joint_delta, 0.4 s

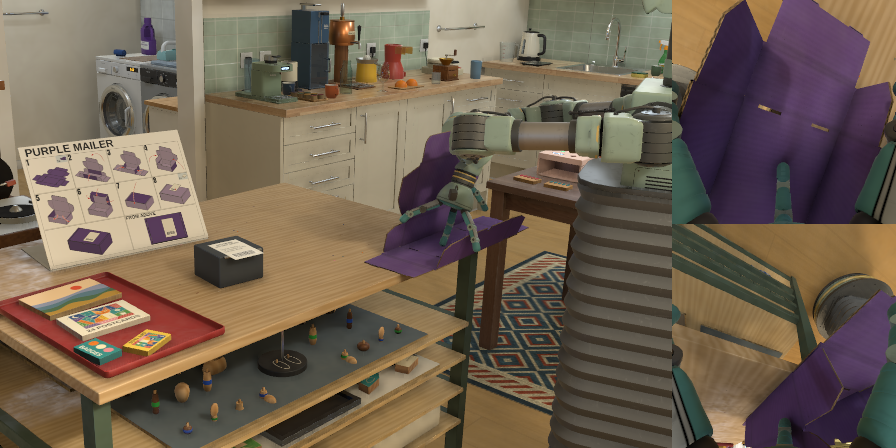R joints 75 37 -85 66 -114 93 19, 587 -247 918, -5 23 -97, -94 32 12, 142, tips 0 -108 127, 95 55 129, -96 56 128. L joints 87 6 -109 88 -142 111 86, 519 59 929, 20 37 -91, 76 53 38, 142, tips 0 112 126, 95 -56 129, -55 -33 145. Torso joints 444. Base. Camera -52 1967 1587, 39 -87 -30, -91 -42 3

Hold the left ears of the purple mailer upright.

R500497502487505498485500t500499499i500500500m499504497 L500509472481519427348500t500500500i502499498m500488501 B500500500
